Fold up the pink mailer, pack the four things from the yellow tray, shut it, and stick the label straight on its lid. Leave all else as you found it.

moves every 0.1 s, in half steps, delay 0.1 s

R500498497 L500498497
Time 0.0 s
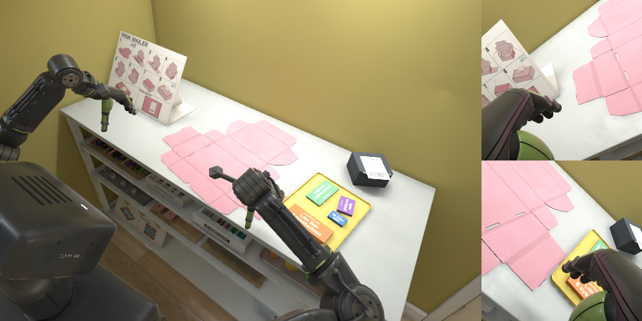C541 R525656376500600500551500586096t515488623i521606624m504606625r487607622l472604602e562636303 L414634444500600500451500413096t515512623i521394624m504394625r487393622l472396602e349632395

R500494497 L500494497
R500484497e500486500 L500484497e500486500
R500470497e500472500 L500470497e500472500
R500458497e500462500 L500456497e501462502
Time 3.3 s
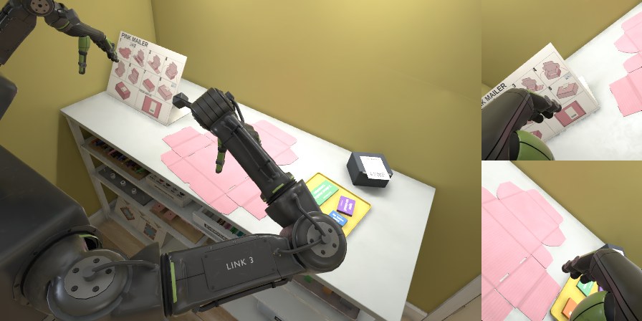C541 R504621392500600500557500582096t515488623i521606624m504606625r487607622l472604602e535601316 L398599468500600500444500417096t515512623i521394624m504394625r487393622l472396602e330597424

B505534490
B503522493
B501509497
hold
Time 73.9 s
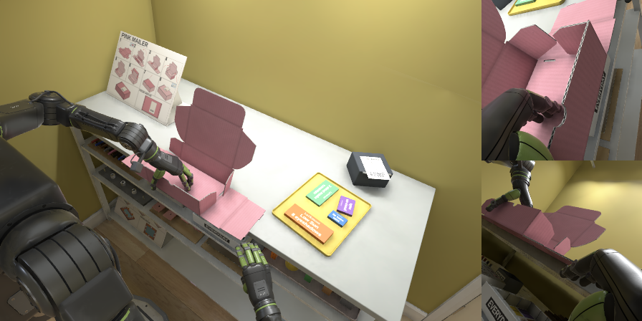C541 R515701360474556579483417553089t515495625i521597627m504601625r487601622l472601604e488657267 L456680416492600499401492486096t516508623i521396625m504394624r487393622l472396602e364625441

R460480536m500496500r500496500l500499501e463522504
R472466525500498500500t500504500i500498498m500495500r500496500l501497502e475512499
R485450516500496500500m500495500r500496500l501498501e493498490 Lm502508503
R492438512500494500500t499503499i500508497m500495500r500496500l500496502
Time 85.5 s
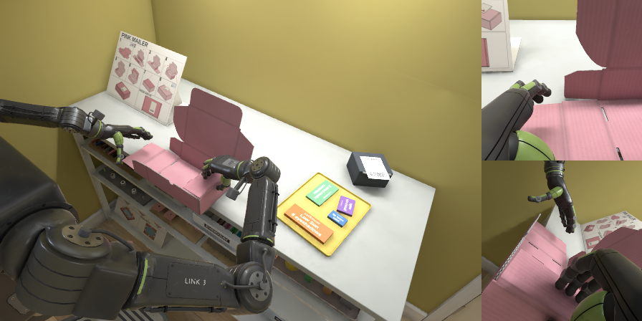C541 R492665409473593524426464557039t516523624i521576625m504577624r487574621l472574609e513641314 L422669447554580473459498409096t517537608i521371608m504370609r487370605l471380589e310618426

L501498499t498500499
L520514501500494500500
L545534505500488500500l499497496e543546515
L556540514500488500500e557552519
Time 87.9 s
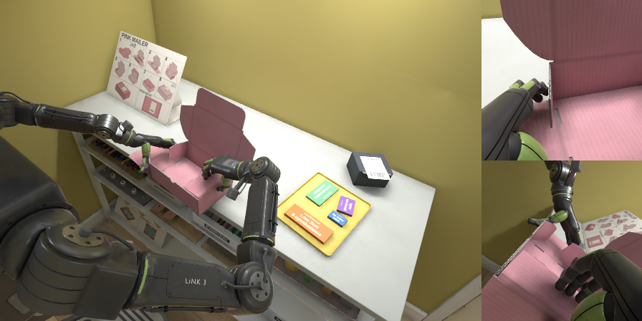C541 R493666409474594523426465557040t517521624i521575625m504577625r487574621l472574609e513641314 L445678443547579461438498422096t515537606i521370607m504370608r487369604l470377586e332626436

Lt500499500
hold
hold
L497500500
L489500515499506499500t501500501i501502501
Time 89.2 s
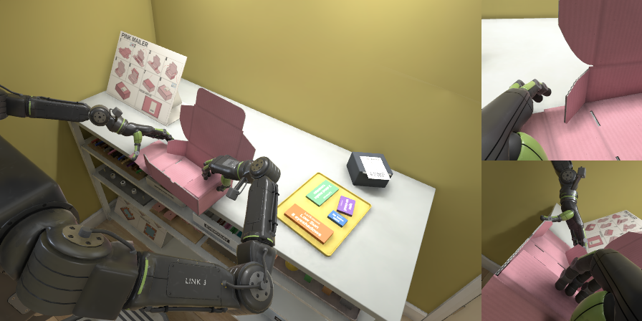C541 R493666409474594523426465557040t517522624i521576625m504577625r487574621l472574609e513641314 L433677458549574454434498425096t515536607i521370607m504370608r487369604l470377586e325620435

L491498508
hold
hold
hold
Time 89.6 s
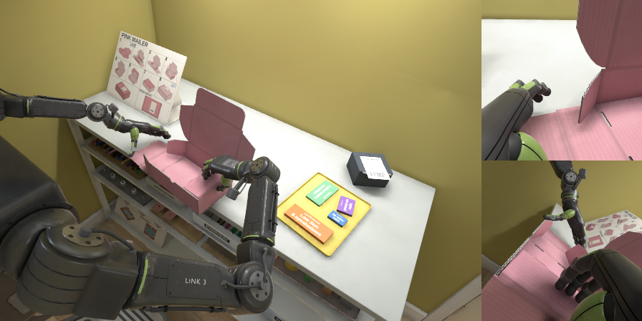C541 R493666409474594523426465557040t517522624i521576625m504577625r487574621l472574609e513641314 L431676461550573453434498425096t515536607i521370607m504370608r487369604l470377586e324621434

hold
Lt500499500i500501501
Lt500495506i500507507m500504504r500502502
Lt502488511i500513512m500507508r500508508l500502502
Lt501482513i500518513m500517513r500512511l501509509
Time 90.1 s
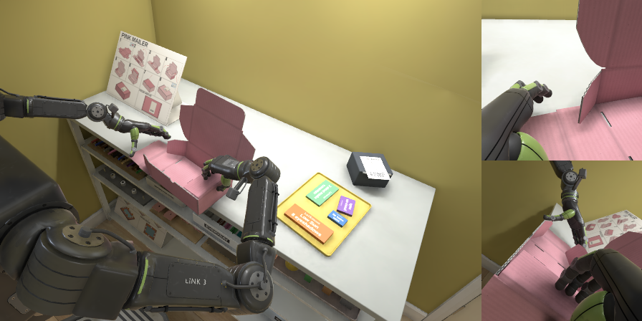C541 R493666409474594523426465557040t517522624i521576625m504577625r487574621l472574609e513641314 L431676461550573453434498425096t516533610i521374612m504372610r487370605l470377586e324621434

Lt501482510i500517510m500519513r500520514l501512511
Li500512505l501512510
Lm500508504r500511506l501508506
Lt499498501i500502501r500504502
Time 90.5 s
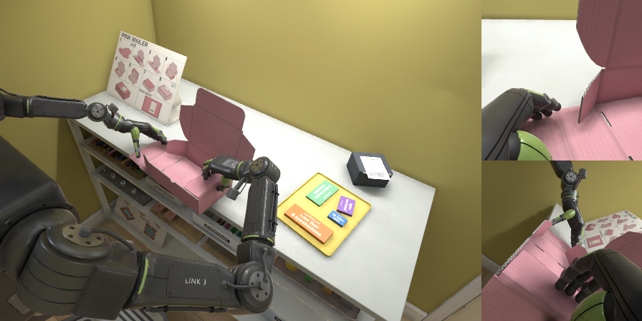C541 R493666409474594523426465557040t517522624i521576625m504577625r487574621l472574609e513641314 L431676461550573453434498425096t517514622i521394624m504391625r487391620l472393601e324621434

Lt498499500
hold
hold
L512494513500500492500t500496502i500502501r500505500l500503502
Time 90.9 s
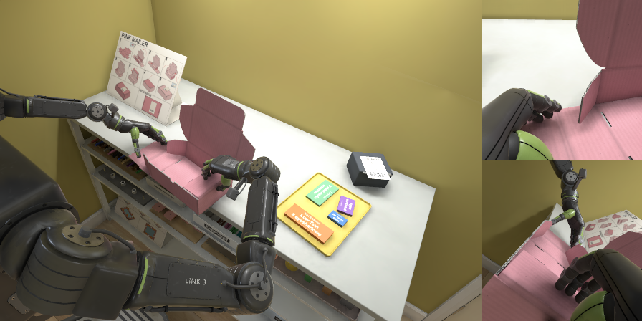C541 R493666409474594523426465557040t517522624i521576625m504577625r487574621l472574609e513641314 L431676461550573453434498425096t515512623i521394624m504393625r487393622l472396602e324621434

L524490530501500483500t500488503i500503501m500502500r500507500l500504502
L528492537501500480500t500492501i500504501m500505500r500503500l500503501
L528492537501500480500t500494500i500512501m500511500r500509500l500507503
L529492536501500480500t500498499m500512500r500505500l500505503e537536499
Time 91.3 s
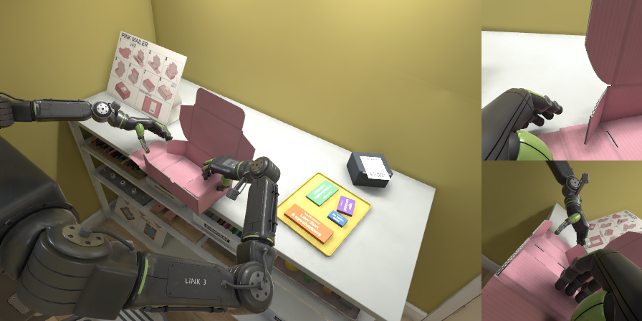C541 R493666409474594523426465557040t517522624i521576625m504577625r487574621l472574609e513641314 L436675467558567453434506425090t515502625i521399626m504397625r487399622l472400604e328626434

L534492534500500482500t500496500i500508500m500512500r500509500l500509504
L552494531497502481500t500494500i500502499m500505500r500504500
L570502523494506484500t500494500i500503499m500505500r500509500l500507502
L577504508491508487500t500495500i500504500m500505500r500504500
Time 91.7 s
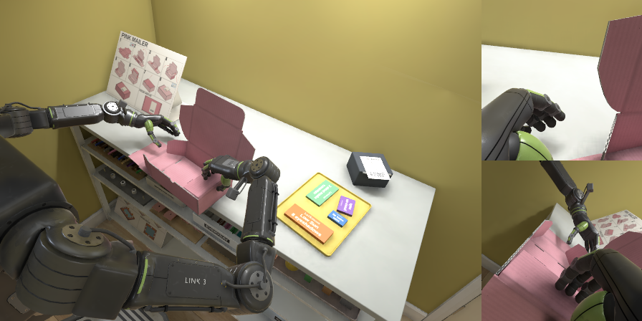C541 R492666409474594523426465557040t516522624i521576625m504577625r487574621l472574609e513641314 L445673474566557451434513426073t515497624i521410625m504410625r488408622l472410609e338635434

L573502491488508489500t500495500i500505500m500505500r500505500
L558500469485508492500t500492500i500505500m500501499
L543498456486508494500t500484499i500509500m500503499
L531500448492506491500t500496500i500503500m500502500
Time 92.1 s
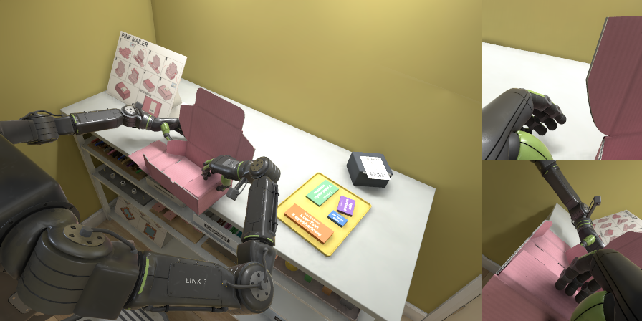C541 R493666409474594523426465557040t517522624i521576625m504578625r487574621l472574609e513641314 L460674471566547442430511430059t515489624i521416625m504414625r488414622l472413609e355640433

L523500445498504489500t500506500i500498500m500501500e495522486
L513504443508502482500t501511501m500499501e483530478
L501506448517498480500t502509500e475542466
L491508454521494478500e471548459
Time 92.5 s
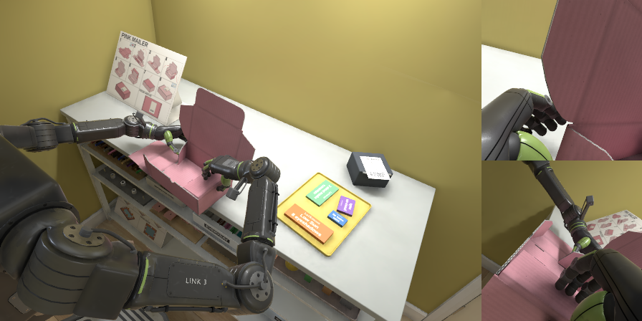C541 R493666409474594523426465557040t516522624i521576625m504578625r487574621l472574609e513641314 L464675460569541441429520432061t514492624i521416625m504415625r488415622l472413609e354645430

L484506461521494481500t501502500e470544457
L480506469516492488500
L480502478509490492500t500499500
L480500483504488496500t500495500i500502500m500501499r500506500l500506500
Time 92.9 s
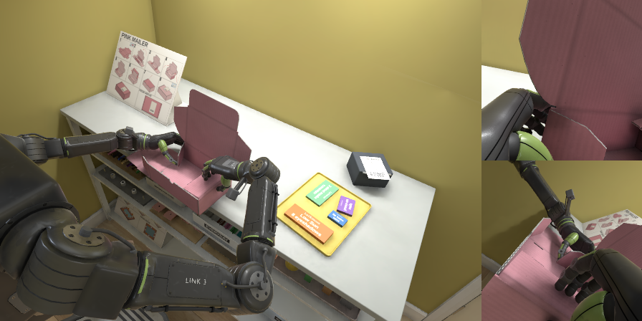C541 R493666409474594523426465557038t516523623i521575625m504577625r487574621l472574609e513641314 L461676453576541450436536432065t515495624i521415625m504415626r488415622l472413609e347654422

Rt500504500m500499500 L479498486501488499500t500490500i500504500m500502499
hold
Ri500497500m500498500l501499500 L494498497t500492500i500504500m500503500r500503500l500503500
Rt501504500 Li500504500m500504500r500504500l500503500
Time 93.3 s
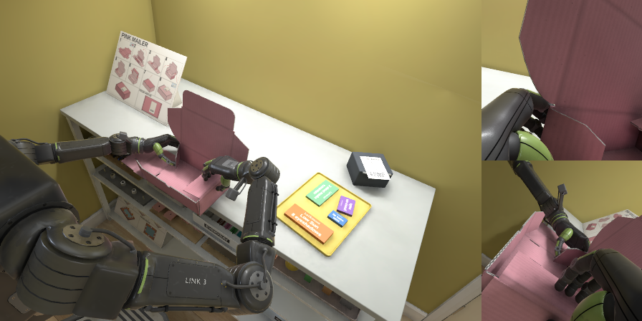C541 R492666409474594523426465557036t515524624i521574625m504577625r487574621l472574609e513641314 L458676451580540455441538429055t515487624i521419625m504417625r488420622l472419609e341656418

Rm500498500l500499500 Lt500497500r500504500l500504500
Ri499497500m500498500l500499500 Lm500502500r500504500l500503500
Rt501504499l500498500 Lt500499500m500502500l500503500
Rt501505499i500497500m500497500 L501502499504498499500r500502500
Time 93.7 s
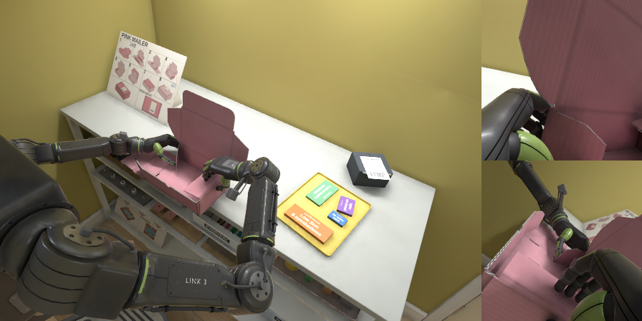C541 R492666409474594523426465557035t515525624i521573625m504575625r487574621l472572609e513641314 L458676451580540455441538429050t515485624i520420625m504421625r488425622l472423609e341656418

Ri500497500 L501508499510496496500t499500500
L501514499514494495500
L501518499514494495500
L501514499510496496500t500501500
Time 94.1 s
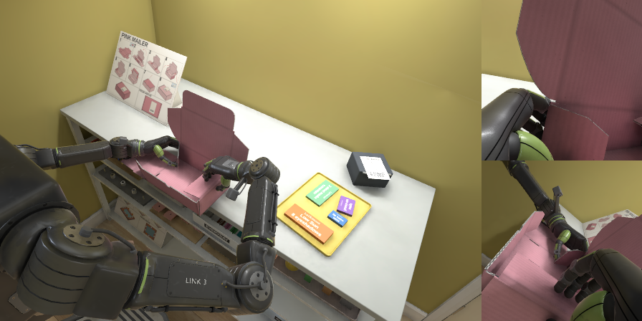C541 R492666409474594523426465557033t515525624i521572625m504574625r487574621l473571609e513641314 L459678451582541461444544430048t516485624i520421625m504422625r488427622l472425609e343659415

hold
hold
Lt495503500
hold
R496502498t501502500i500499500m500499500
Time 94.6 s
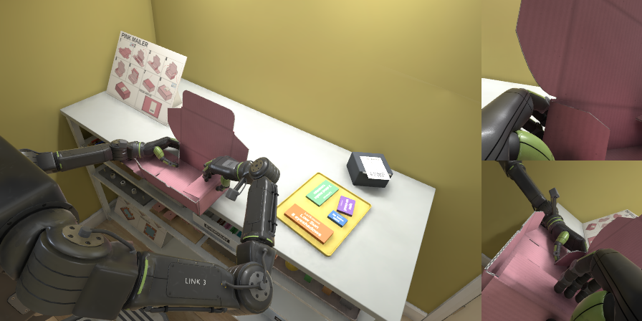C541 R492666408474594523426465557033t515525624i521571625m504574625r487574621l473571609e513641314 L459679451583541462445547430047t520483624i520422625m504422625r488427622l472425609e344661413

R494506497499500499500t500501500r500499500
R494510497496500498500t500501500r500497500
R494512497496500498500t500498501m500497500l500502500
R494512497497500497500
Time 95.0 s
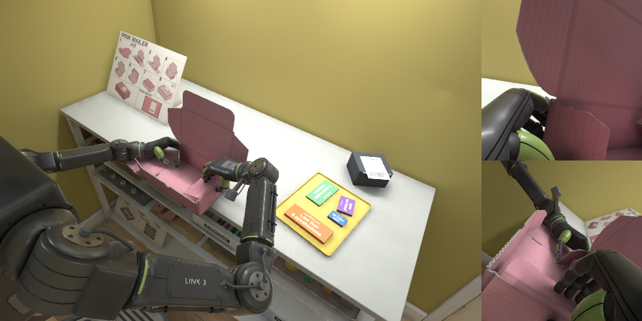C541 R492668408475594522426467558033t515524624i521571625m504573625r487572621l473571609e513641314 L459679451583541462445547430047t520484624i520422625m504422625r488427622l472425609e344661413

R493514495497500497500m500497500l500502500
R495512494496500498500
R496512496496500498500
R497514497497500497500t500501499
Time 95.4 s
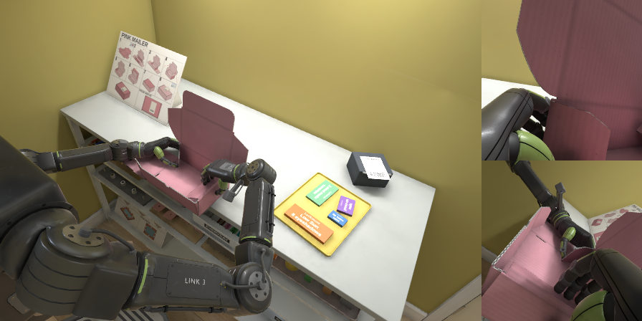C541 R491670408476595520425469559035t515522625i521571625m504571625r487571621l472573609e512641314 L459679451583541462445547430047t520484624i520422625m504422625r488427622l472425609e344661413

R497514497496500496500
R497514497
R497514497497500497500r500501500
R497518497497500497500
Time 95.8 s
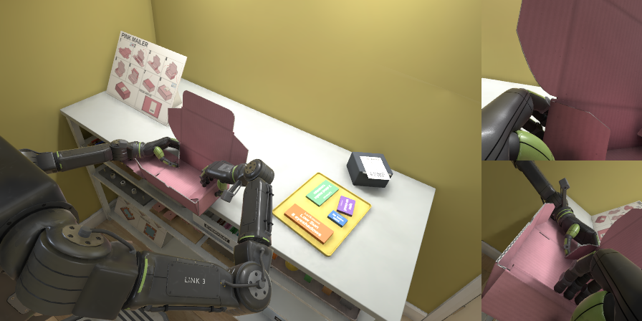C541 R491672408478596518424472559036t515521624i521571625m504572625r487571621l472573609e512642314 L459679451583541462445547430047t520484624i520422625m504422625r488427622l472425609e344661413

R497518497494500497500t501503500
R499520499494500497500i501499500
R500518497t501505500i500497500r500494500l500495500
R499514496497500497500t501509499i500495499m500496499
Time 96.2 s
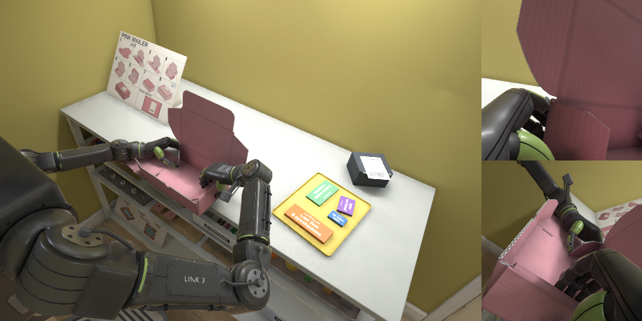C541 R490674408480597516424474559039t515520624i521573626m504573626r487572621l472573609e512642315 L459679451583541462445547430047t520484624i520422625m504422625r488427622l472425609e344661413

Rt501512498i499493499m500495499r500499500
Rr500499500
R502512496i500495499
Rt501510498
R500514497494502497500t501511498i500494499
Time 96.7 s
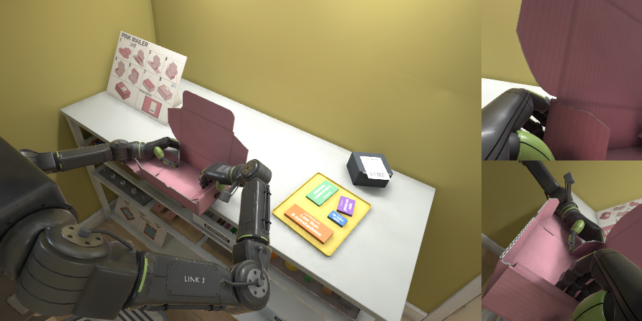C541 R490674408480597516424475559037t515521624i521572625m504572625r487571622l472568609e512642315 L459679451583541462445547430047t520484624i520422625m504422625r488427622l472425609e344661412

R499518499491502490500t501512498r500498499
R496522498485500484500t501513498i500493499
R496526498481500479500t501515497i500492499m500495499
R497530500481500479500t501517497
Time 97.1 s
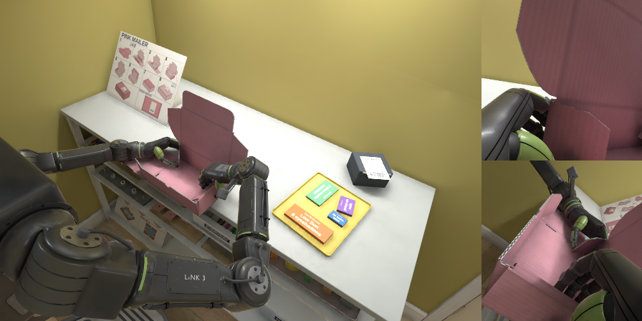C541 R490674408486598512423481560037t515521624i521571625m504573625r487570621l472568609e512640317 L459679451583541463446547431047t520483624i520422625m504422625r488427622l472425609e344661412

R496534498480502478500m500494499
R497536497480502478500t501519496i499491498
R504500499503500506500 L501500501500500500500
hold
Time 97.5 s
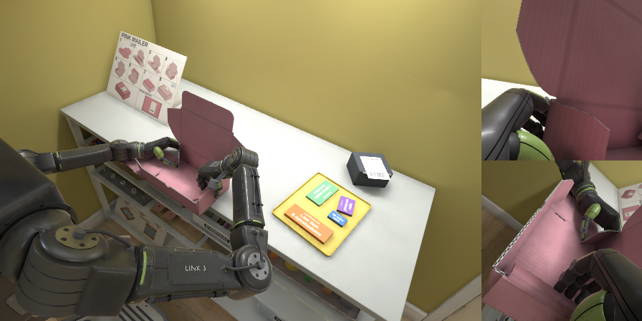C541 R489675409500600503422498562039t515518625i521571625m504573624r487570621l472568609e513637322 L459679451583541463446547431046t519483624i520422625m504422625r488427622l472425609e344661412

R504500499
hold
hold
Rt502519496i500491498m501493498r501498500
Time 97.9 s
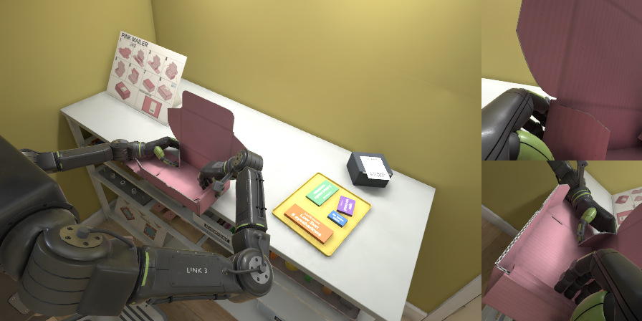C541 R490675409494600507422491561038t515520625i521571625m504573625r487570621l472568609e513639320 L459679452583541462446547430047t519484624i520422625m504422625r488427622l472425609e344661413

hold
Rt502517497i500492499 L500498500499500501500
L503486503491504505500
Rt501516497m500494499 L503478506484506506500t498501500
